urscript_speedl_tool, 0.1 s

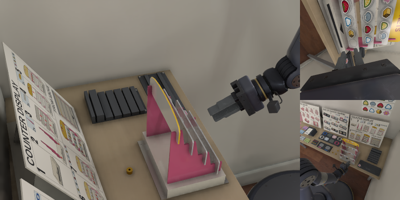R 191 705 780, -84 53 -15, -48 -84 -26, 26. Base. Camera 788, 2 65 76, 100 -3 0

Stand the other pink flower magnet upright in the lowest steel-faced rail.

speedl(in_tool([-0.098, -0.002, 0.017, 0.63, -0.08, -0.05]), a=5)
rq_move(180)
set_base([0.000, 0.000, 0.00])
